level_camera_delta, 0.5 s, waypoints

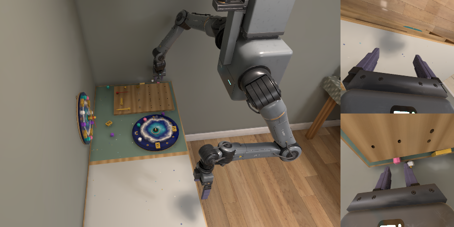R -60 1177 1543, -6 91 41, -99 0 -15, 37. L 170 1062 570, -6 98 -19, 22 -18 -96, 94. Base. Camera 1233, 2 71 70, 100 -3 0

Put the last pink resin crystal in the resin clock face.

R497530510480499496500
